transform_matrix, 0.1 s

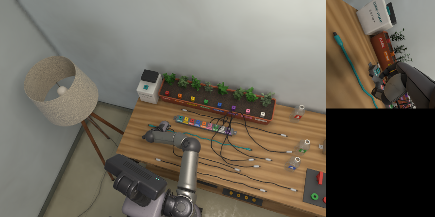R 508 100 890, 14 -31 -94, 99 8 13, 2, tips 15 28 90, 16 47 91, 5 38 53, -8 35 48. Base. Camera -33 -305 2460, 38 27 -89, 33 -93 -15
matrix: -0.033 0.989 0.144 0.508 0.947 0.077 -0.311 0.100 -0.318 0.126 -0.940 0.890; gripper: 0.002; thumb: 0.015 0.028 0.090; index: 0.016 0.047 0.091; middle: 0.005 0.038 0.053; ring: -0.008 0.035 0.048
base: 0.000 0.000 0.000

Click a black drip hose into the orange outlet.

matrix: -0.077 0.982 0.174 0.537 0.861 0.154 -0.485 0.055 -0.503 0.112 -0.857 0.894; gripper: 0.000; thumb: 0.017 0.043 0.082; index: 0.019 0.033 0.083; middle: 0.005 0.037 0.053
